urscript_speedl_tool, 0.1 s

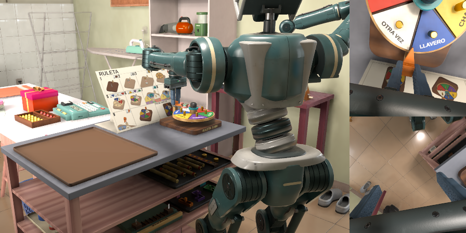R 474 281 1572, 0 100 0, -97 0 -26, 110. L 0 430 1722, -1 100 0, -71 -1 -70, 21. Base. Camera 530, 0 28 96, 100 1 0

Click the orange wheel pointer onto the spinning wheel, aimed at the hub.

speedl(in_tool([0.000, 0.000, 0.000, 0.00, 0.00, 0.00]), a=5) # right
rq_move(0) # right
speedl(in_tool([0.000, 0.000, 0.000, 0.00, 0.00, 0.00]), a=5) # left
rq_move(252) # left
set_base([0.000, 0.000, 0.00])
